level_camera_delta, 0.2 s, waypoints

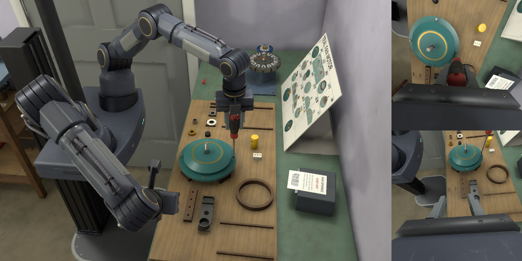R -129 746 594, 12 71 70, 99 0 -16, 50. L 73 755 875, 0 100 0, 100 0 -2, 33. Base. Camera 958, -4 66 75, 100 6 0

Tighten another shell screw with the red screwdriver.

R500500500500500500500 L499505500500525500467 B500500500
